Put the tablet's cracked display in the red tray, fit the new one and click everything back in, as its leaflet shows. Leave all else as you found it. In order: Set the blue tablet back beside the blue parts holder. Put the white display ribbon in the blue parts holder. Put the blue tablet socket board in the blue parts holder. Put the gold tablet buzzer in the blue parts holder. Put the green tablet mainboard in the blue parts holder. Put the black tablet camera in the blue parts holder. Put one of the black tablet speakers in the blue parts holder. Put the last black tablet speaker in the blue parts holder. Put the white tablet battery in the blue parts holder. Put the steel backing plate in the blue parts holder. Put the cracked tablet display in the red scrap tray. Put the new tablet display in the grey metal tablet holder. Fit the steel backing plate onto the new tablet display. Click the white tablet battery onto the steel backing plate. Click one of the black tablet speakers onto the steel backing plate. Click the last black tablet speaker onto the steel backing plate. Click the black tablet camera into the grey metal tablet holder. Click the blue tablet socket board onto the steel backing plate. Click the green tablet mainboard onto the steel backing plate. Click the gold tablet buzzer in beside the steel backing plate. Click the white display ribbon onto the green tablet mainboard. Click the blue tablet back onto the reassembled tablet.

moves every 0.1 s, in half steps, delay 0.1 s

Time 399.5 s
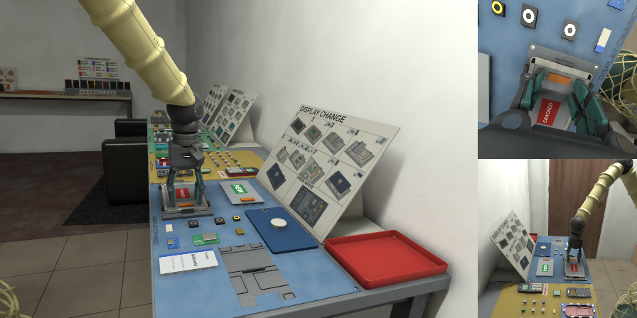C517 R472577421500600501405501470054e423443342

hold
hold
R500500500500500500480
hold
hold
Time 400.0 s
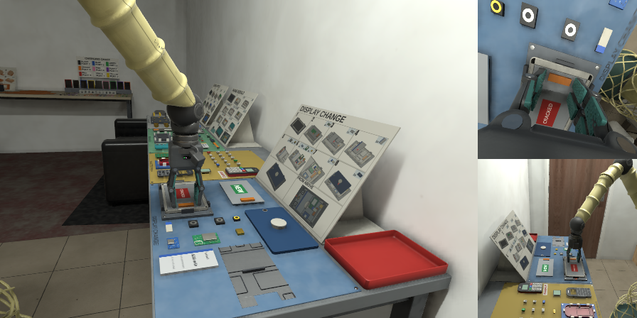C517 R472577421500600501405501470039e422443342

hold
R499498502
R499492502500500500491
R501482498
R506472492500504500500e494494480
R513470482500512500500
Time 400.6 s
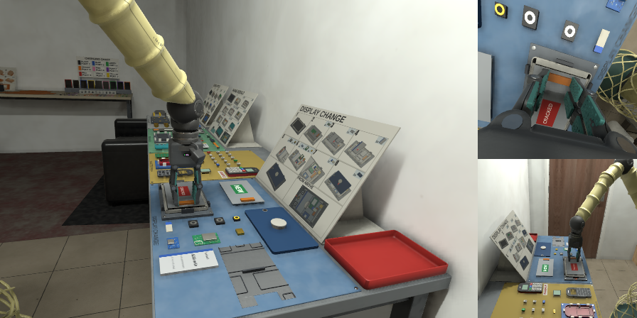C517 R472574420501600501404501472039e421442340

R524474462500522500500
R532482449500530500500
R537490442500534500500e495494473
R540498441500536500500
R542498442500536500500
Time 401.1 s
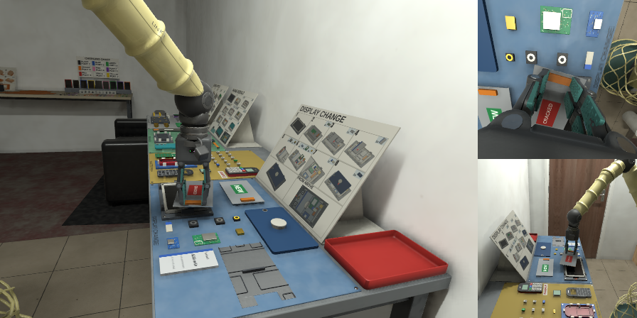C517 R482570405500600501400500502039e419439334

R541498444500536500500
R540498446498536499500e498498490
R538500445498536499500e500500491
R539500448500536500500e499500493
R540498450500536500500e502502496
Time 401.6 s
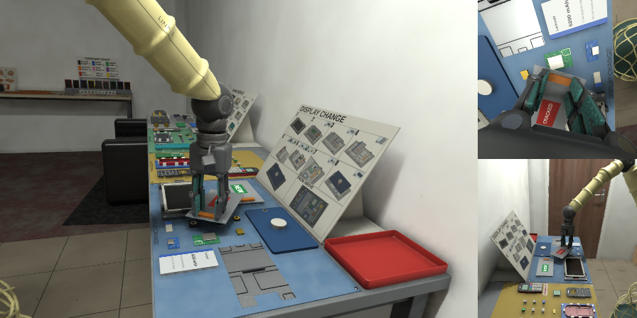C517 R493570390500600501407500536039e419439331

R540498450498536499500e503502499
R540500450498536499500e498498519
R541500453500536500500e490494546
R542500456500536500500e490496561
R542498456498536499500e492500565
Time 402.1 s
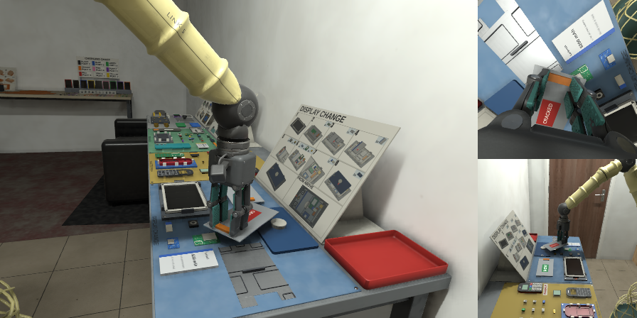C517 R504570378500600501422499563039e418439338

R543498454498536499500e498504567
R545500455498536499500e502510569
R546500457498536499500e508518563
R548500458498536499500e513522552
R551498460498536499500e520526549
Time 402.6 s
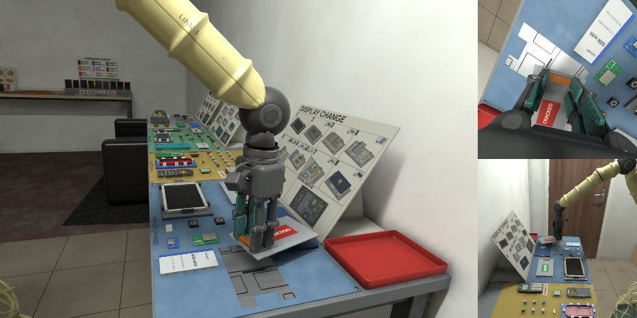C517 R516570366499600500448499586039e420443354

R561498467499534497500e532532536
R571500475500528500500e540542538
R584502490500520500500e550554540
R593502507499512497500
R593502518499506497500
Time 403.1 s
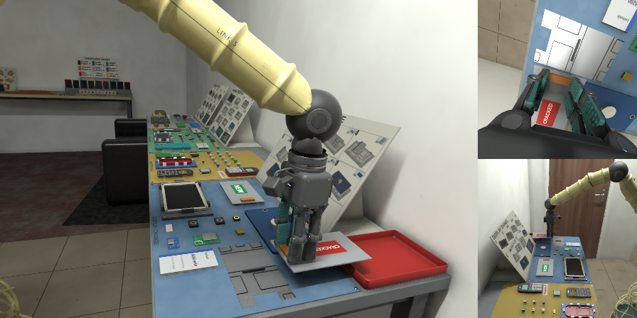C517 R537570362499600500469500595039e432455363

R594500521
R595500524
R592502525
R588504525
R576508521
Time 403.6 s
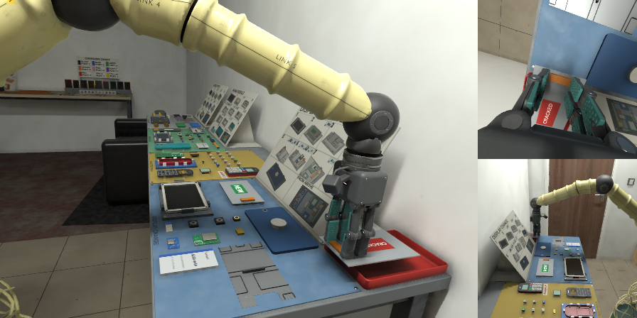C517 R562570368499600500470500596039e448476364

R552514515
R528516506
R510508502
hold
hold
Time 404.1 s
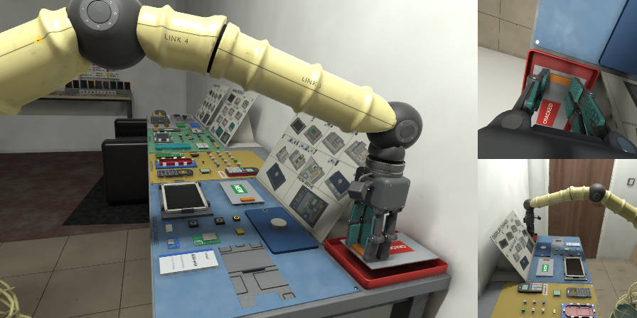C517 R570573370500600500470500595039e454485363

hold
hold
R494510499
R488520501
R492522503
R497518501
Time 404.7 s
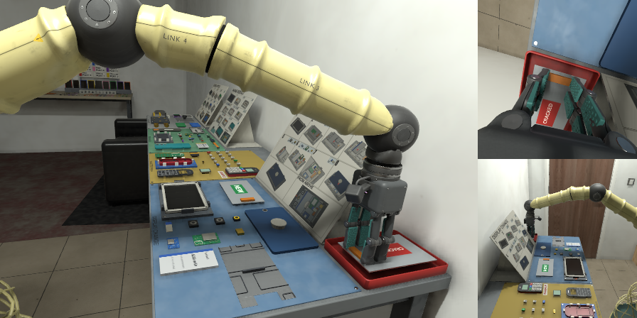C517 R568576370500600500470500595039e453484364

R498516499
R500512500
hold
hold
R498500499
